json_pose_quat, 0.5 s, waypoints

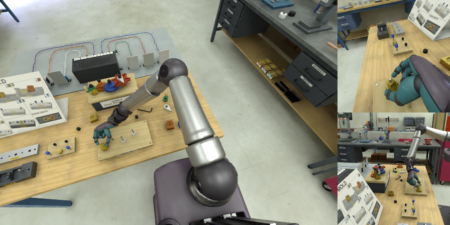R 357 441 68, -66 23 -72, 33 94 0, 19, tips 16 23 124, 16 70 125, 6 43 67, -10 41 58, -22 41 53. Base. Camera 12 144 836, 53 -9 -85, -17 -99 0
{"arm": {"position": [0.357, 0.441, 0.068], "rotation": [0.371, -0.156, -0.913, -0.064], "gripper": 0.019, "thumb": [0.016, 0.023, 0.124], "index": [0.016, 0.070, 0.125], "middle": [0.006, 0.043, 0.067], "ring": [-0.010, 0.041, 0.058], "little": [-0.022, 0.041, 0.053]}, "base": [0.000, 0.000, 0.000]}

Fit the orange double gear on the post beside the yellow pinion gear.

{"arm": {"position": [0.387, 0.372, 0.117], "rotation": [0.357, -0.228, -0.901, -0.092], "gripper": 0.020, "thumb": [0.015, 0.023, 0.124], "index": [0.016, 0.071, 0.125], "middle": [0.006, 0.043, 0.074], "ring": [-0.010, 0.040, 0.065], "little": [-0.022, 0.039, 0.060]}}
